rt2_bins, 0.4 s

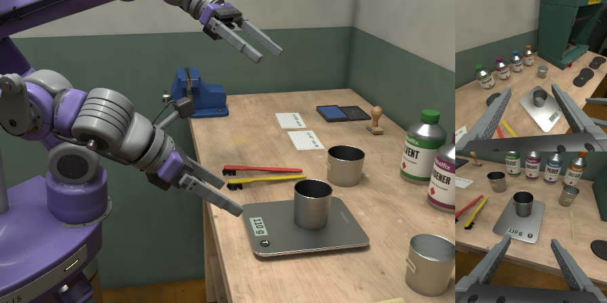R 416 121 137, 43 62 -66, 82 -57 0, 79. L 356 335 324, 87 4 -49, 10 -99 9, 80. Camera 802 -401 531, -53 73 -44, 81 59 0

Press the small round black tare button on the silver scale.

0 122 120 135 128 128 128 2 128 128 128 128 128 128 0
